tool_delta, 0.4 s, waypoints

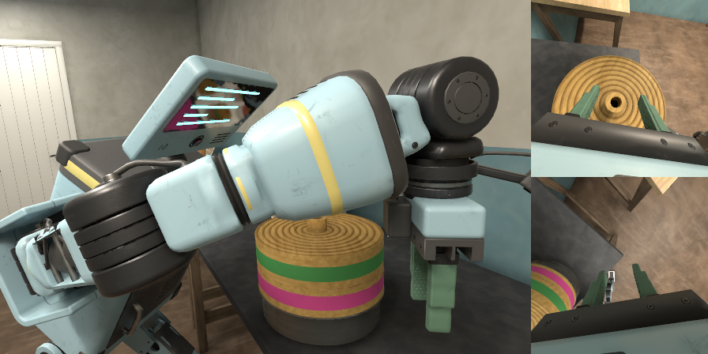R 162 202 308, 0 100 0, -17 0 -98, 45. L 105 173 711, 17 74 -65, -97 0 -25, 68. Base. Camera 1267, -1 18 98, 100 6 0

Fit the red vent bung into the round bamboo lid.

R500500500 L500500500500500500500 B497503506
